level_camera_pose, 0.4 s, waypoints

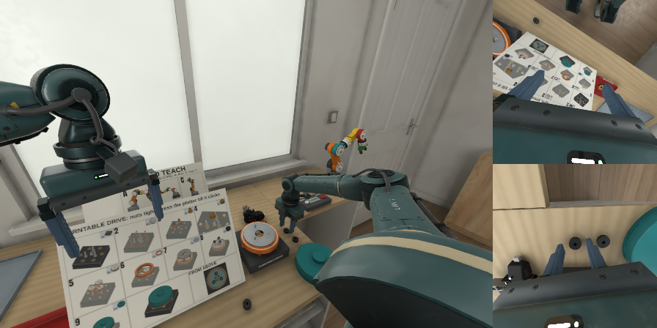R 169 545 585, 0 100 0, 62 0 -79, 40. L -210 219 234, 0 100 0, -74 0 -68, 110. Base. Camera 575, 0 40 91, 100 0 0
R542636396500600500562500421040 L447555308500600500426500432110 B500500500

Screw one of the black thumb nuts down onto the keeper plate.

R542640396500600500562500421020
